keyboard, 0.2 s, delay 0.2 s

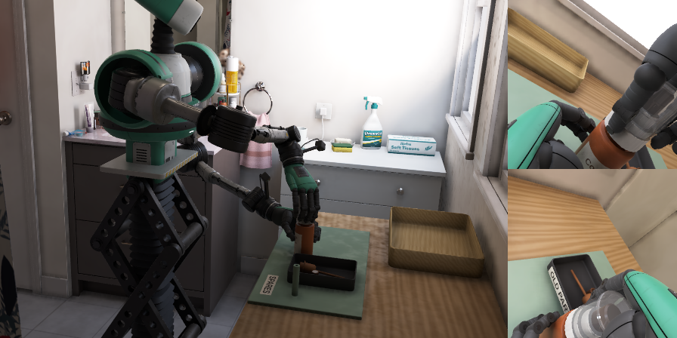R 162 546 1504, 0 100 -1, 41 0 -91, 40, tips 16 19 124, 21 75 126, 3 73 126, -12 67 122, -28 69 109. L 162 614 1510, 17 32 -93, -98 1 -18, 45, tips 16 -17 124, 24 -77 126, 6 -77 125, -10 -43 56, -22 -42 51. Base. Camera 1529, 1 27 96, 100 -4 0

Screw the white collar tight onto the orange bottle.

R> z2 thumb -1 -10 2 index 0 8 1 middle 0 5 1 ring 0 2 0 little 0 2 0 L> x15
